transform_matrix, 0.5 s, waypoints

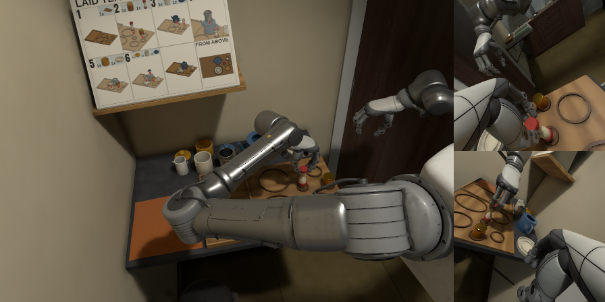R 565 -142 1007, 9 15 -99, 52 84 17, 40, tips 14 23 134, 25 79 135, 6 79 135, -11 79 131. L 505 126 985, 0 0 -100, -5 100 0, 20, tips 15 -31 134, 26 -65 135, 7 -68 135, -11 -46 60. Base. Camera -147 487 1744, 73 -13 -67, -27 -96 -11
right matrix: -0.850 0.519 0.088 0.565 0.527 0.837 0.148 -0.142 0.003 0.172 -0.985 1.007; gripper: 0.040; thumb: 0.014 0.023 0.134; index: 0.025 0.079 0.135; middle: 0.006 0.079 0.135; ring: -0.011 0.079 0.131
left matrix: -0.999 -0.052 0.003 0.505 -0.052 0.999 0.002 0.126 -0.003 0.002 -1.000 0.985; gripper: 0.020; thumb: 0.015 -0.031 0.134; index: 0.026 -0.065 0.135; middle: 0.007 -0.068 0.135; ring: -0.011 -0.046 0.060
base: 0.000 0.000 0.000

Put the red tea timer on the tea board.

right matrix: -0.850 0.519 0.088 0.565 0.527 0.837 0.149 -0.142 0.003 0.173 -0.985 1.007; thumb: 0.014 0.022 0.134; middle: 0.006 0.078 0.135; ring: -0.011 0.080 0.131
left matrix: -0.999 -0.052 0.003 0.504 -0.052 0.999 0.002 0.125 -0.003 0.002 -1.000 0.969; gripper: 0.005; thumb: 0.014 -0.038 0.133; index: 0.025 -0.063 0.134; middle: 0.007 -0.064 0.134; ring: -0.011 -0.046 0.061
